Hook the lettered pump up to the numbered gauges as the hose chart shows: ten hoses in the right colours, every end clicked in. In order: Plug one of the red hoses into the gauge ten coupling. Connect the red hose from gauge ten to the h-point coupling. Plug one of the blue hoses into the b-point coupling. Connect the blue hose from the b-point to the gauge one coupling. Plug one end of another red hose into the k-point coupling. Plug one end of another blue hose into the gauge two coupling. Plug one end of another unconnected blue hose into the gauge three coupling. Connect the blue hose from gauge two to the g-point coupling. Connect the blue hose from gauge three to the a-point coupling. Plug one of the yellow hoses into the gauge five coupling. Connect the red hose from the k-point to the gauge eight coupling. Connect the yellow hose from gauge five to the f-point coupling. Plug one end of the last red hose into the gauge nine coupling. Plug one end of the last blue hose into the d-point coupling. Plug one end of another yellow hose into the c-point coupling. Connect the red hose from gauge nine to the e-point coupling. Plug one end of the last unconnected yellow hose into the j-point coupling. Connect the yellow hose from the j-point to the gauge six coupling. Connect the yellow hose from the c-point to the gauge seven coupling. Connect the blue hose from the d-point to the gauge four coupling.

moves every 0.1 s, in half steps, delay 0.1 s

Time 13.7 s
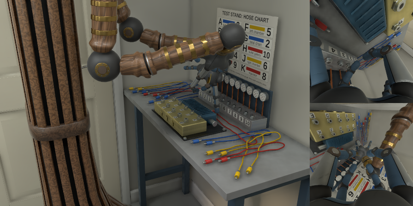C523 R551587562485554583549431553052t500464679i536500679m500536679r464500679e459570503 L554640630471585545416500446018t500519663i646500658m500481663r354500658e473560612

L475502528
L472502532
L472502534
L472500534
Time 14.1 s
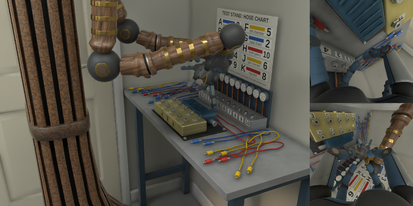C523 R551587562485554583549431553052t500464679i536500679m500536679r464500679e459570502 L550641635472585544416500446018t500519663i648500656m500481663r354500658e468562613

L472500534
L472500534i497500503
L472500534i496500503
L472500532i496500503
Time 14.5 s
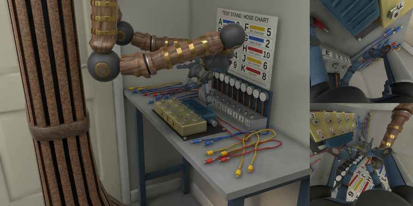C523 R551587562485554583549431553052t500464679i536500679m500536679r464500679e459570502 L545641642472586543416500446018t500519663i649500655m500481663r354500658e462564615

L474500530
L481500523i496500504
L489500512i495500504
hold
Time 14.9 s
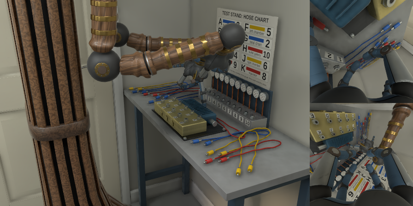C523 R551587562485554583549431553052t500464679i536500679m500536679r464500679e459570502 L541641648472586543416500446018t500519663i648500655m500481663r354500658e457566616

Li494500505
Li496500504
Li497500503
Li496500504
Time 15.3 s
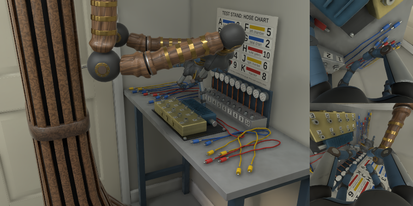C523 R551587562485554583549431553052t500464679i536500679m500536679r464500679e459570502 L540641648472586544416500446018t500519663i646500657m500481663r354500658e457566616

Li495500504
hold
Li495500504
Li495500505
